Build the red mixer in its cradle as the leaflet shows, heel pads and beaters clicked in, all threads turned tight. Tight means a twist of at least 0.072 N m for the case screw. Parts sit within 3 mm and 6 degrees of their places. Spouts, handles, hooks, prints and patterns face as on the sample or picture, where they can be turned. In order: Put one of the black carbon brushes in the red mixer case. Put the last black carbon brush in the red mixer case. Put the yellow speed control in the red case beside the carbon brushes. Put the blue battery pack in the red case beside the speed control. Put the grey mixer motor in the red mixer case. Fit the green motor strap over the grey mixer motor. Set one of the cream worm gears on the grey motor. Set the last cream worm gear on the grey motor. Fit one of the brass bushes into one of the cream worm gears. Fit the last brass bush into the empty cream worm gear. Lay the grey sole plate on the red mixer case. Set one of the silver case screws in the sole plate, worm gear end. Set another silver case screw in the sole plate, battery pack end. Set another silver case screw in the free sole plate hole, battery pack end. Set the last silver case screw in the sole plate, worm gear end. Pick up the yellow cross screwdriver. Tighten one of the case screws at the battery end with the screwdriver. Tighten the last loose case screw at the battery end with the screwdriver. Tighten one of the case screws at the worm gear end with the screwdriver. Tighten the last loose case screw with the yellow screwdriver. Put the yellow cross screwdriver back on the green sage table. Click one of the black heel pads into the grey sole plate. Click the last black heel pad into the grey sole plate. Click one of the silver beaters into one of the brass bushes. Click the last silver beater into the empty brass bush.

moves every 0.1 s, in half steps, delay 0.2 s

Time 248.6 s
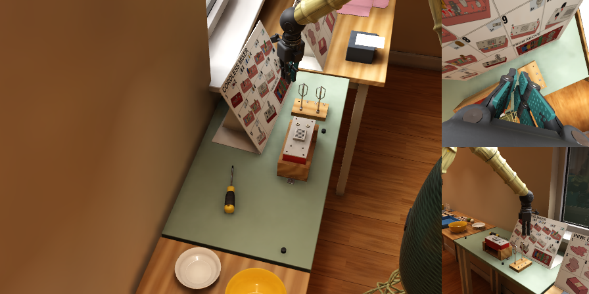C548 R545796600500600501589500546008e626660556

R514502401
R524526414
R530548431
R521564461
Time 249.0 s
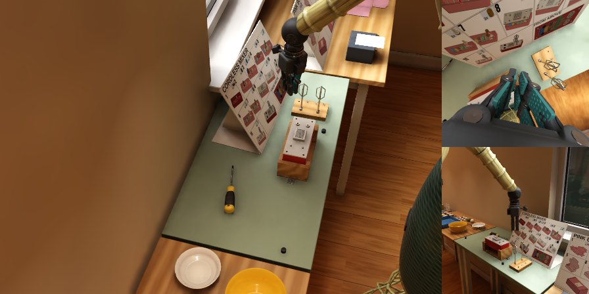C548 R546795581500600501589500546008e626653547

R507568489
R500560500
R501544502
R502520499500500500500
